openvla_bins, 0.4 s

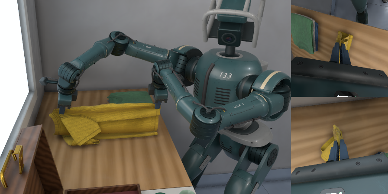R -334 53 1305, -30 67 68, -13 -73 67, 5. L 49 33 1367, -8 67 74, 12 74 -66, 4. Base. Camera 716, 2 -92 -40

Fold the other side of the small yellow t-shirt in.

124 103 146 149 123 133 15 125 103 146 150 127 132 14 128 128 128
